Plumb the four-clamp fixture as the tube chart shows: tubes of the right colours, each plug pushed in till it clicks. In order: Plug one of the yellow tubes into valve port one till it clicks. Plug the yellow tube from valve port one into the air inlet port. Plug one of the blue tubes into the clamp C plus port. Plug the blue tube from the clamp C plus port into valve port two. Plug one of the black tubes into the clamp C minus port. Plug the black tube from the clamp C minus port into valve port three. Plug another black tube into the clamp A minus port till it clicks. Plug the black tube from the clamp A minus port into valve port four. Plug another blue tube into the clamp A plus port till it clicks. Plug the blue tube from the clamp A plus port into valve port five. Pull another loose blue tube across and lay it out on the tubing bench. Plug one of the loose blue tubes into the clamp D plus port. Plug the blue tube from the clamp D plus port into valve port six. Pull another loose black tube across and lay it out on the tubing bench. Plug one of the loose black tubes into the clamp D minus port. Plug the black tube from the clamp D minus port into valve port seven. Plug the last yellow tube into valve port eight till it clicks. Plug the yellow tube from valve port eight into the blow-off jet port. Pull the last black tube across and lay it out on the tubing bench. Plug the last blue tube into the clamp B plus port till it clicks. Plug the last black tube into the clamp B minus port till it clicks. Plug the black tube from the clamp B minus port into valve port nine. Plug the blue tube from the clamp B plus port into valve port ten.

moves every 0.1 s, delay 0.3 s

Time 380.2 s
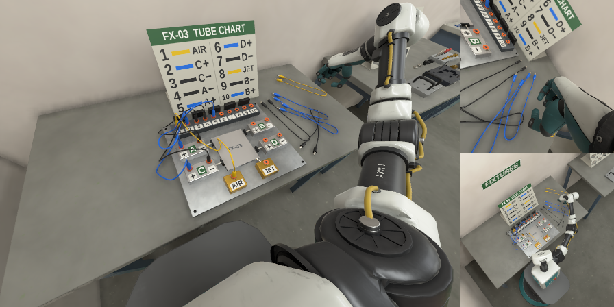C557 R601578388511599506417505556010t518529606i518565607m506543574r490540566l479539560e597560304 E473548

R488500497516472502500
R489502497516473502500
R489505497516475502500
R490506498515478503500
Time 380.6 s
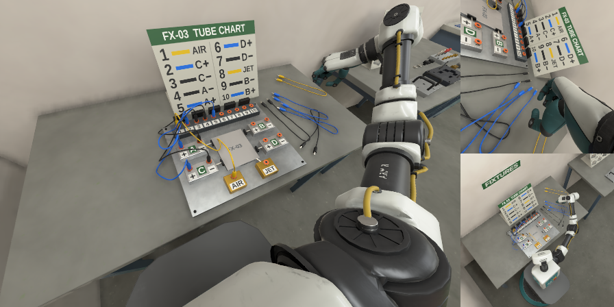C557 R596579389503597526403497523010t518529606i518565607m506543574r490540566l479539560e599559303 E473548

R492506497512483502500
R494505497509487502500
R497503497505493501500
hold
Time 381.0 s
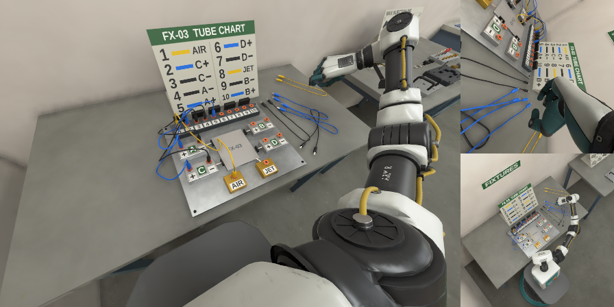C557 R592581390488589545401493489010t518529606i518565607m506543574r490540566l479539560e601559300 E473548

hold
hold
B499498503
B497491512
B494482523
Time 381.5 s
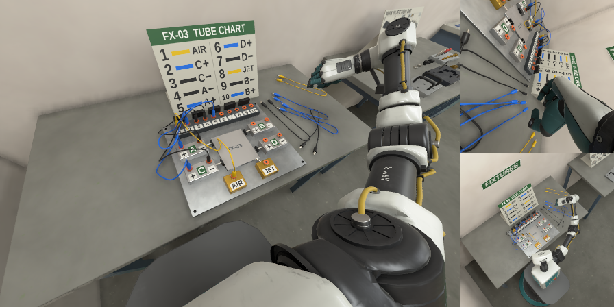C557 R591582390483586549402493480010t518529606i518565607m506543574r490540566l479539560e601560300 E473548

R501500499 B491474534
B489468541
B488465546
B488465547
